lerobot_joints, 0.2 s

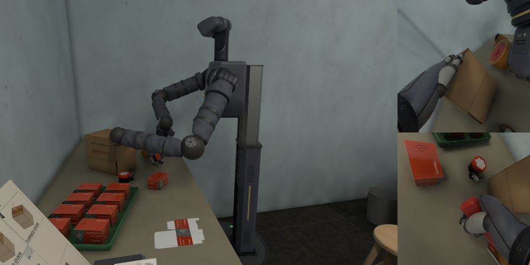R joints 70 0 -108 97 48 -73 85, 359 113 831, -29 -13 -95, 87 37 -31, 0, tips 21 59 108, 20 40 78, 5 28 79, -8 22 80, -20 28 83. L joints 28 37 -29 87 103 -63 -70, 533 131 924, 12 -48 -87, -18 85 -49, 29, tips 56 -104 74, 27 -143 97, 5 -153 102, -18 -145 98, -40 -122 87. Torso joints 751. Base. Camera 254 1364 1320, -7 -97 -25, -100 7 1
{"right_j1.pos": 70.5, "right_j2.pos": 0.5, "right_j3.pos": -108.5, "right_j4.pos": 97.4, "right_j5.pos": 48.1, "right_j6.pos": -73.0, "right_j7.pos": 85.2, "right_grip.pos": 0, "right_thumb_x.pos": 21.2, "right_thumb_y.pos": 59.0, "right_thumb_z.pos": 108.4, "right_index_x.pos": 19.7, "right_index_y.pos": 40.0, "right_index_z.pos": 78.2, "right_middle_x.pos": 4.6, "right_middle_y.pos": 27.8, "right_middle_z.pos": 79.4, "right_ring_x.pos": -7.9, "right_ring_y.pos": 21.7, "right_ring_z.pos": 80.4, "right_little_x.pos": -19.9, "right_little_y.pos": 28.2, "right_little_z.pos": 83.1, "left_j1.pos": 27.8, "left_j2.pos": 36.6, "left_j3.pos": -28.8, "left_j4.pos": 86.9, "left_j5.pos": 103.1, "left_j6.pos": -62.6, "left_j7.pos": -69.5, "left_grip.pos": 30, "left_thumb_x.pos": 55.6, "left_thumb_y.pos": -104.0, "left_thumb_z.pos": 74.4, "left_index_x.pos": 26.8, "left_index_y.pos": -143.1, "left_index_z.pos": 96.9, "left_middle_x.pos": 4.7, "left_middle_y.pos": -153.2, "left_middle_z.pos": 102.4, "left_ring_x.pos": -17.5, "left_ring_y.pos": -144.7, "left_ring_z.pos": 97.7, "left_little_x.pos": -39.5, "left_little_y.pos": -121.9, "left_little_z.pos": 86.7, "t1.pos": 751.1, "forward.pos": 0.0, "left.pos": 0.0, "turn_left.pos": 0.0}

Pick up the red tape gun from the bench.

{"right_j1.pos": 72.6, "right_j2.pos": -1.4, "right_j3.pos": -104.6, "right_j4.pos": 98.5, "right_j5.pos": 51.9, "right_j6.pos": -81.1, "right_j7.pos": 83.2, "right_grip.pos": 0, "right_thumb_x.pos": 21.3, "right_thumb_y.pos": 77.1, "right_thumb_z.pos": 95.3, "right_index_x.pos": 19.5, "right_index_y.pos": 36.0, "right_index_z.pos": 71.2, "right_middle_x.pos": 5.1, "right_middle_y.pos": 26.1, "right_middle_z.pos": 71.1, "right_ring_x.pos": -7.3, "right_ring_y.pos": 19.8, "right_ring_z.pos": 72.4, "right_little_x.pos": -17.6, "right_little_y.pos": 26.0, "right_little_z.pos": 78.4, "left_j1.pos": 28.4, "left_j2.pos": 36.6, "left_j3.pos": -29.9, "left_j4.pos": 86.2, "left_j5.pos": 101.8, "left_j6.pos": -62.9, "left_j7.pos": -68.5, "left_grip.pos": 15, "left_thumb_x.pos": 55.3, "left_thumb_y.pos": -104.1, "left_thumb_z.pos": 74.5, "left_index_x.pos": 26.5, "left_index_y.pos": -137.1, "left_index_z.pos": 103.8, "left_middle_x.pos": 5.3, "left_middle_y.pos": -151.3, "left_middle_z.pos": 104.9, "left_ring_x.pos": -17.6, "left_ring_y.pos": -144.4, "left_ring_z.pos": 98.3, "left_little_x.pos": -40.5, "left_little_y.pos": -121.9, "left_little_z.pos": 84.7, "t1.pos": 750.7, "forward.pos": 0.0, "left.pos": 0.0, "turn_left.pos": 0.0}
